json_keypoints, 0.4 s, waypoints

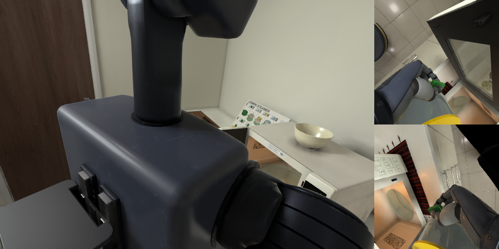R 467 18 146, 99 0 -16, -15 -32 -93, 0, tips 16 38 123, 16 59 125, 6 45 63, -10 43 56, -22 42 51. L 498 183 145, 93 -32 -17, 5 -35 94, 0, tips 15 -39 123, 16 -60 125, 7 -45 62, -10 -43 56, -22 -42 51. Base. Camera -132 -215 701, 70 59 -41, 66 -74 6
{"right": {"points": [348.6, 18.0, 164.9, 468.6, 20.8, 154.9, 465.5, 14.3, 136.2], "thumb": [15.9, 37.8, 122.7], "index": [15.9, 58.8, 124.8], "middle": [6.4, 44.8, 63.1], "ring": [-10.1, 42.9, 56.2], "little": [-21.7, 41.8, 51.1]}, "left": {"points": [386.2, 221.5, 166.0, 498.4, 179.3, 154.6, 497.3, 186.3, 135.9], "thumb": [15.1, -38.8, 122.9], "index": [15.7, -60.1, 125.0], "middle": [6.9, -45.3, 62.2], "ring": [-10.3, -43.2, 55.6], "little": [-21.9, -41.9, 50.8]}, "base": [0.0, 0.0, 0.000]}

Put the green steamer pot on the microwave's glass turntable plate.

{"right": {"points": [346.5, 18.1, 166.2, 466.5, 20.9, 156.5, 463.5, 14.4, 137.8], "thumb": [16.1, 68.9, 106.6], "index": [25.8, 13.8, 92.7], "middle": [6.3, 44.8, 63.1], "ring": [-10.5, 42.4, 56.0], "little": [-21.3, 41.8, 50.9]}, "left": {"points": [383.2, 221.8, 167.8, 495.4, 179.6, 156.4, 494.4, 186.6, 137.8], "thumb": [14.2, -70.1, 106.8], "index": [25.7, -13.3, 92.0], "middle": [6.8, -45.4, 62.2], "ring": [-10.6, -43.5, 55.3], "little": [-21.3, -41.3, 51.6]}, "base": [41.4, -2.4, -0.116]}
